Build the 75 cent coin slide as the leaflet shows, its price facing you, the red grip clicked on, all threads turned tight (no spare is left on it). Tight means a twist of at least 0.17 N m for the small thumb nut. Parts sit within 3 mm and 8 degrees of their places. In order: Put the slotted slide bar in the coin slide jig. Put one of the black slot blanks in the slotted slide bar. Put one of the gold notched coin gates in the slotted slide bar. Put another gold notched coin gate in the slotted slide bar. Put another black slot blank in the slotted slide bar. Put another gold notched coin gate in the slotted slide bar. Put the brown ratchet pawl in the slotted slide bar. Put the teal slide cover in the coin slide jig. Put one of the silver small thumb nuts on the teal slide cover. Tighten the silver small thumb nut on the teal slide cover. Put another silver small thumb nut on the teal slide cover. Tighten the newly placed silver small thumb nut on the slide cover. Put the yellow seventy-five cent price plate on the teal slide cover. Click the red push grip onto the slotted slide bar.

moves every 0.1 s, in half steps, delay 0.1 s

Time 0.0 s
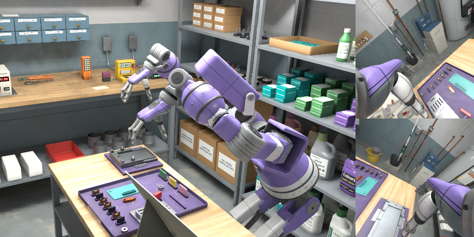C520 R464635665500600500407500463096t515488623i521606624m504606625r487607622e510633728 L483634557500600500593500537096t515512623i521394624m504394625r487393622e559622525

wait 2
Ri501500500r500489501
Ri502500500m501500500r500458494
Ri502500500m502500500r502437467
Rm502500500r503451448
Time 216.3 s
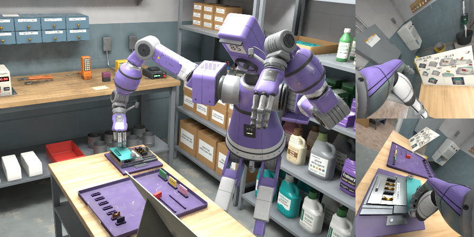C520 R446693671501600499487499401014t516531624i524560626m506560625r490542556e474580684 L565597515500600500539500592096t515512623i521394624m504394625r487393622e627601547

R498500501501608502500e534464532
R501500502501594502500
R501500502500582500500e519480510
R500498500499580498500e496484459
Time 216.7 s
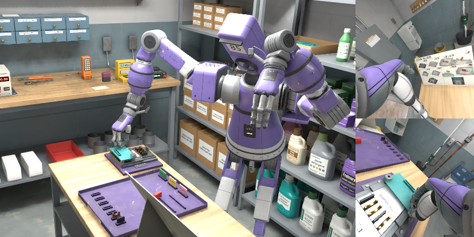C520 R446693671500600499431499428014t516531624i524560626m506560625r490542556e479575689 L565597515500600500539500592096t515512623i521394624m504394625r487393622e627601547

R500498500502586499500e476486403
R500500500503590501500t501515496r500501499e469494373
R501500502503580501500e480500390
R501500502501566502500e488504404
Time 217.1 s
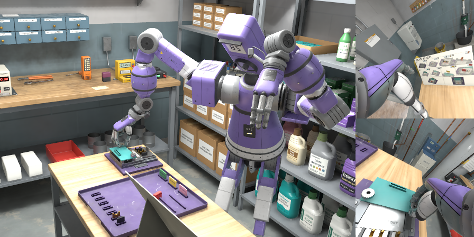C520 R446693671500600499401500487014t515531624i524560626m506561626r490543556e476573668 L564597515500600500539500592096t515512623i521394624m504394625r487393622e627601547

R502500503500542500500
Re497504465
R502500503500504500500
Rt504514496m500489496
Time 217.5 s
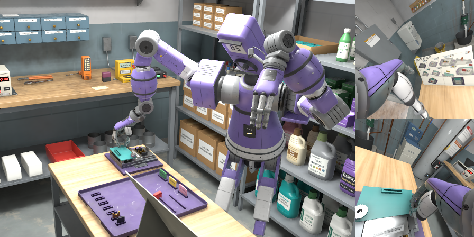C520 R446693671500600499400500506014t514532624i524560626m506562626r490543555e475573659 L564597515500600500539500592096t515512623i521394624m504394625r487393622e627601547

hold
Rt503511497i499492498m500491497
R501502502t501504499i499497499m499497499
Rt499500500i499500500m499500500
R501502502500498500500t499499500i499501500m499501500
Rt500498500i500502500m500502500
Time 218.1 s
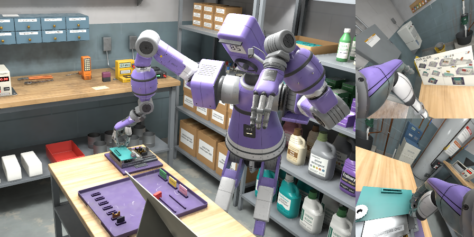C520 R446693671500600499400500506016t515531624i524561626m506563626r490543555e475573659 L564597515500600500539500592096t515512623i521394624m504394625r487393622e627601547

R499504503500498500500t500498500i500502500m500502500
R498502501500496500500t500495500i500505500m500505500r500499501
R498502501500480500500t500494500i500510499m500506499r500498505
R497502499500458500500t501495500i499510499r500497506
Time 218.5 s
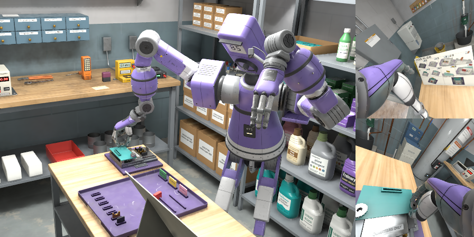C520 R446693671500600499400500505022t514528624i524564626m506566626r490543556e475573660 L565597515500600500539500592096t515512623i521394624m504394625r487393622e627601547

R497502499500434500500i499508499r500498506
R499500498500414500500r500499505
R500500500498402501500i500499500r500500504
R500500500498400501500i500497500e494518535
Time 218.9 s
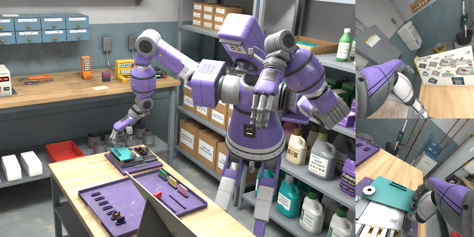C520 R446693671500600500408500462034t515523624i523574625m506571625r490540563e475574669 L564597515500600500539500592096t515512623i521394624m504394625r487393622e627601547

R500502500500400500500i500496500
R500502500500400500500t500502500i500500501m500498500r500500501
R500500500499400498500t500505500i501497500m500496500
R500500500501402497500i501496500m500495500e478536485
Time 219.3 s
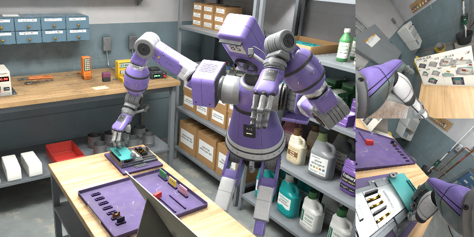C520 R445693671499600500455499411032t515524624i523571625m506570625r490540566e473578674 L564597515500600500539500592096t515512623i521394624m504394625r487393622e627601547

R500502500501418497500t500504500i500495500m500495500
R500502500500438500500t500504500i500496500m500495500
R500502500500464500500t500504500i500496500m500496500
R501500502500488500500t500504500i500496500m500496500
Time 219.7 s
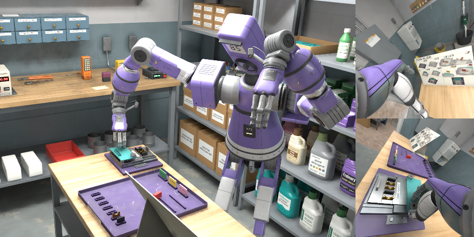C520 R445693671500600500517500401020t515530624i524566625m506563625r490540566e469585671 L564597515500600500539500592096t515512623i521394624m504394625r487393622e627601547

Rt500499500i500496500m500501500
Ri500495500
R500502500t500504499i500499500m500498499
Rt501513497i499496498m500493498r500500498
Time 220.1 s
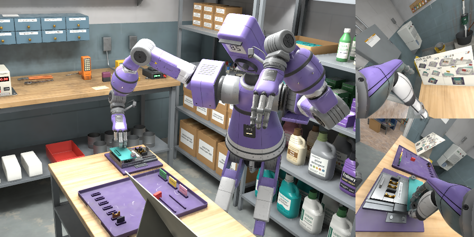C520 R445693671500600500519499402019t515529625i524562626m506564625r490540566e469585671 L564597515500600500539500592096t515512623i521394624m504394625r487393622e627601547

R500502500500502500500t502520494i498492497m500490497r500500497
R500502500500522500500i498491497r500500497
R500500500500544500500t501515495i499493498m500492497r500500497
R500500500500556500500t501517494i499493497m499491496r500500497
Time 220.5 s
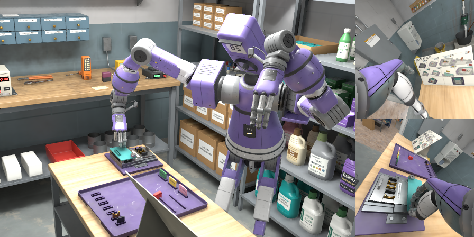C520 R446693671500600499508499400014t515532624i523561625m507562625r490540563e469584672 L564597515500600500539500592096t515512623i521394624m504394625r487393622e627601547

R499502498500556500500t502516495i499494498r500500497
R498502501500540500500t504515495r500500497
R498500501t505517494r500501497
Rt506519493i499494498m499488495e500498491
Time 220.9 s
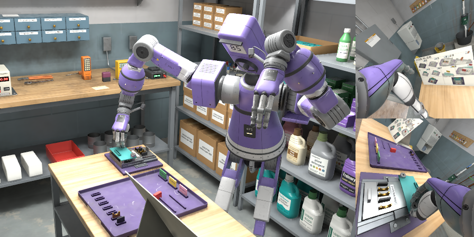C520 R446693671500600499476499403014t512533624i524560624m506563625r490540559e472581674 L565597515500600500539500592096t515512623i521394624m504394625r487393622e627601547

Rt506520493r500501498
Rr500501498
R496500500500502500500t507520493
R497500499500518500500
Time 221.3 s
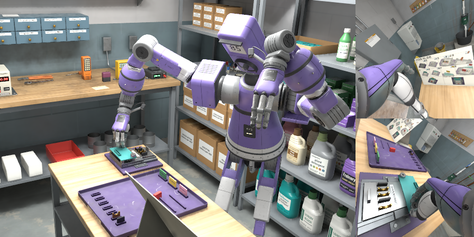C520 R446693671500600499476499403014t513533624i524560624m506563625r490542556e471581673 L565597515500600500539500592096t515512623i521394624m504394625r487393622e627601547

R497500499500536500500
R499500498500546500500
R500500500500546500500
R500500500500532500500
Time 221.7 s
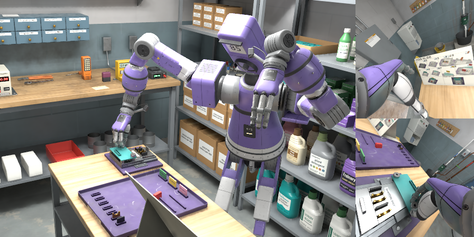C520 R446693671500600499453499412013t511533624i524560624m505562625r490542556e473579674 L565597515500600500539500592096t515512623i521394624m504394625r487393622e627601547

Rt510520493i498493498r500501500
hold
hold
R497500499500520500500
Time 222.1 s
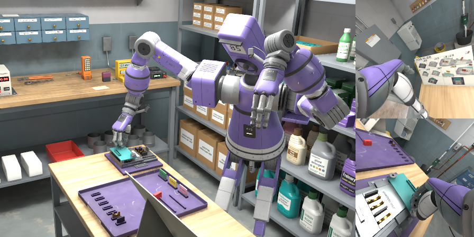C520 R446693671500600499445499417012t512534624i524560625m505562625r490543556e474577674 L565597515500600500539500592096t515512623i521394624m504394625r487393622e627601547

R497500499500540500500
R497500499500548500500
R498500501502546499500
R498500501502532499500t511520493
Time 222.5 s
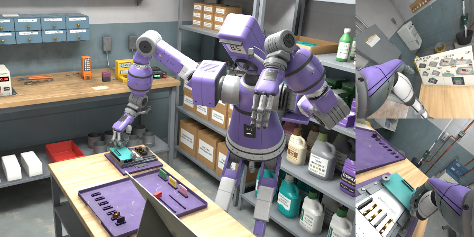C520 R446693671500600499425500433012t512534624i525559624m505562625r490543556e475576675 L565597515500600500539500592096t515512623i521394624m504394625r487393622e627601547

hold
hold
hold
R497500502501520502500
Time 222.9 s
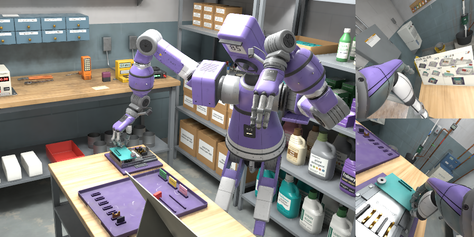C520 R446693671501600499420500440012t512534624i525559624m505562625r490543556e475574674 L565597515500600500539500592096t515512623i521394624m504394625r487393622e627601547

R497500502501540502500
R498500501500550500500t513520492m500488495
R498500501500548500500
R497500504500532500500
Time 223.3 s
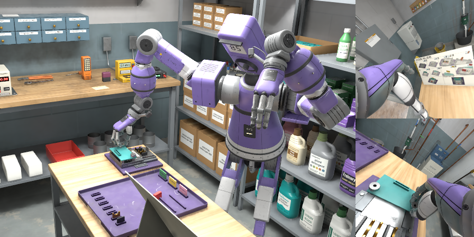C520 R446693671500600499406500466012t512533624i525559624m506562625r490543556e475573671 L565597515500600500539500592096t515512623i521394624m504394625r487393622e627601547

hold
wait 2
Rt507511497i498497499m500493498
Rt500499500i500499500m500499500
Ri500501500m500501500
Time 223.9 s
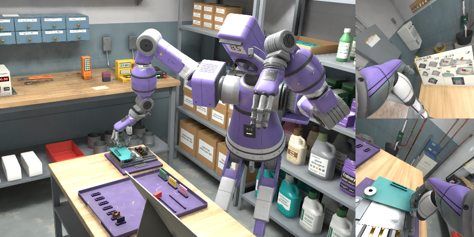C520 R446693671500600499404500471013t511533624i525559625m506563625r490543556e475573670 L565597515500600500539500592096t515512623i521394624m504394625r487393622e627601547

Rt501499500i500502500m500502500
Rt501499500i500503500m500502500
R500502500500496500500t501498500i500502500m500503500
R500500500500478500500t502492500i500507500m500508500r500499504
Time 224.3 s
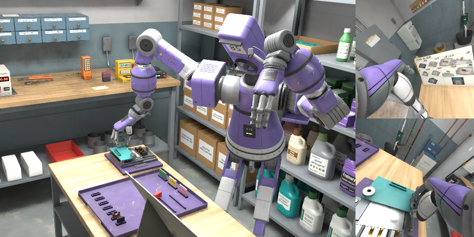C520 R446693671500600499404500472018t512531624i525562625m506564625r490543556e475573670 L564597515500600500539500592096t515512623i521394624m504394625r487393622e627601547

R500500500500456500500t502493500i500509500m500508500r500498506e499506519
R500500500500430500500t502495500i498507500m500505500r500497507
R500502500500412500500i498502500m500499500r500499505
R498502501500402500500r500500504e488524511
